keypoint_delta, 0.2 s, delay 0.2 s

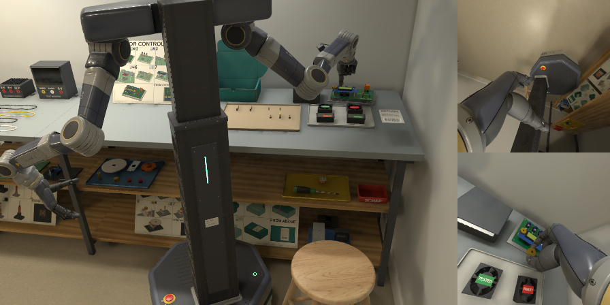R 445 632 1657, -1 100 0, 33 0 94, 7, tips 16 32 124, 15 63 125, 7 45 63, -10 43 56, -22 42 51. L -576 796 1131, 77 38 52, 7 -85 52, 96, tips 15 12 123, 21 -106 124, 4 -106 125, -13 -107 122, -28 -104 102. Base. Camera 1545, -3 50 87, 100 6 0

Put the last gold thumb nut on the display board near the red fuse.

R571516547501499507504499491t501511497i502490497m500500500r500500500l501500500 L500500500500500500500500500 B500500500
